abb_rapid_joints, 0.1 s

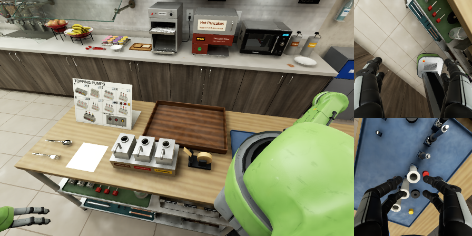R joints 84 39 22 50 122 145 53, 140 -765 187, 1 0 -100, 97 -26 1, 43, tips 18 -30 147, 18 29 147, -18 30 147, -18 -30 147. L joints 17 -19 85 48 64 -153 137, 469 316 190, 0 0 -100, 0 -100 0, 126, tips 18 74 147, 18 -74 147, -18 -74 147, -18 74 147. Torso joints 835. Base. Head -35 45. Camera 98 -50 804, 58 -40 -71, -57 -82 0
T_ROB_R: MoveAbsJ [84.2,38.9,22.5,50.2,122.5,145.1,53.1], vmax, fine, tool0;
T_ROB_R: g_MoveTo 43.0;
T_ROB_R: Set_thumb [18.3,-29.8,147.1];
T_ROB_R: Set_index [18.4,29.2,146.6];
T_ROB_R: Set_middle [-18.4,29.6,146.9];
T_ROB_R: Set_ring [-18.4,-29.8,147.1];
T_ROB_L: MoveAbsJ [17.3,-18.7,85.1,48.2,63.9,-152.5,136.6], vmax, fine, tool0;
T_ROB_L: g_MoveTo 126.1;
T_ROB_L: Set_thumb [18.4,74.0,146.6];
T_ROB_L: Set_index [18.4,-74.1,146.5];
T_ROB_L: Set_middle [-18.4,-74.1,146.5];
T_ROB_L: Set_ring [-18.4,74.1,146.5];
Set_torso [834.6];
Set_base [0.0,0.0,0.0];
Set_head [-35.0,45.0];

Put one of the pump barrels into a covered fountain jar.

T_ROB_R: MoveAbsJ [84.0,39.0,21.7,50.5,122.9,144.1,54.2], vmax, fine, tool0;
T_ROB_R: g_MoveTo 43.1;
T_ROB_R: Set_index [18.4,29.4,146.5];
T_ROB_R: Set_middle [-18.4,29.8,146.9];
T_ROB_R: Set_ring [-18.4,-30.0,147.1];
Set_base [-0.1,-0.1,0.0];
